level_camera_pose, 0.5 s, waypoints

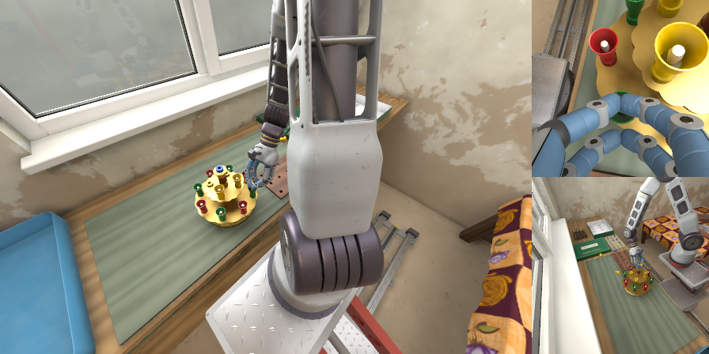R -36 493 393, -30 86 -41, -80 0 60, 0, tips 19 -5 147, 18 6 146, -18 6 146, -18 -6 146. Base. Head -43 49. Camera 618, 0 76 65, 100 0 0
R491623348470586459420500560000t500500500i500500500m500500500r500500500 B500500500 E500500

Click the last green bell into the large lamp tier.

R491626348470587460420500560000t499539469i500451454m500451453r500548453
